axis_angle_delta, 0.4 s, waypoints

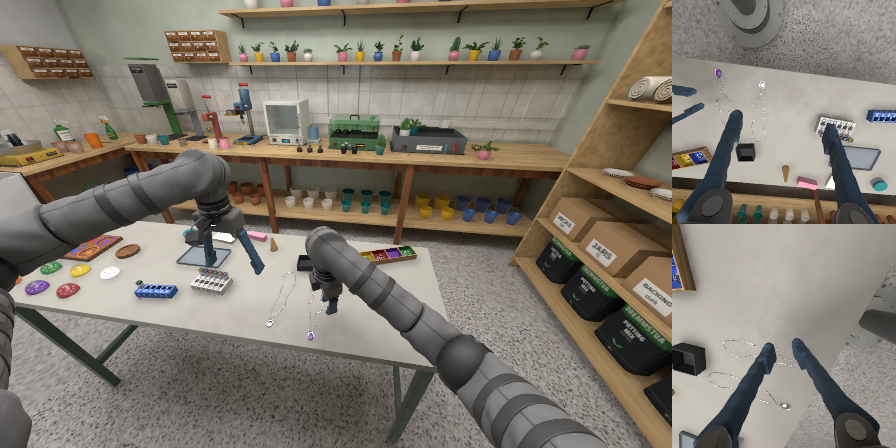R 510 117 64, 15 2 -99, -85 -51 -14, 26. L 475 360 210, 0 0 -100, 0 100 0, 124. Camera 107 17 625, 81 16 -56, 19 -98 0

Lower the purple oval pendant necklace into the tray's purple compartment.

right position: -7.3 5.2 -1.9; rotation: 0.02 0.37 -0.93 22.0
